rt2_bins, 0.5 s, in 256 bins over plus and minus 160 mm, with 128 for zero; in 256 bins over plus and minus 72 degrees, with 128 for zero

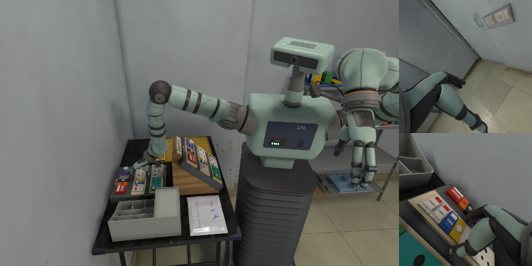R 92 -654 47, 1 -3 -100, 23 -97 4, 55, tips 13 5 104, 18 72 105, 3 72 105. L 533 -4 502, 0 0 -100, -100 0 0, 81, tips 13 10 103, 18 -89 104, 3 -90 105. Base. Camera 956 -258 783, -88 -10 -47, -12 99 1

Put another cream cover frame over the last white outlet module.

0 128 128 141 128 128 128 141 128 130 128 128 127 128 128 127 128 128 127 128 128 128 128 0 128 128 128 128 128 128 128 128 128 128 128 128
